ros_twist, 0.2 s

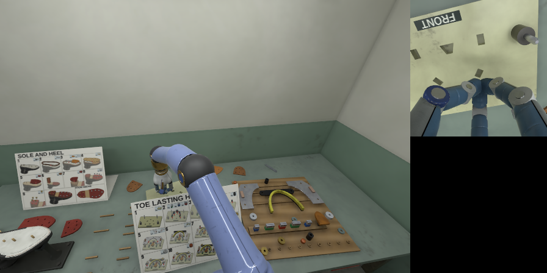R 603 249 100, 2 2 -100, 50 87 3, 0, tips 0 -3 145, 4 6 147, -6 5 147. Base. Camera 28 136 808, 82 -14 -56, -16 -99 0

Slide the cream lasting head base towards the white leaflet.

twist: {linear: {x: 0.046, y: -0.221, z: 0.005}, angular: {x: -0.01, y: 0.03, z: 0.00}}
gripper: {position: 0.052}
thumb: {thumb_x: 0.000, thumb_y: 0.000, thumb_z: 0.000}
index: {index_x: 0.000, index_y: 0.000, index_z: 0.000}
middle: {middle_x: 0.000, middle_y: 0.000, middle_z: 0.000}
cmd_vel: {linear: {x: 0.000, y: 0.000}, angular: {z: 0.00}}
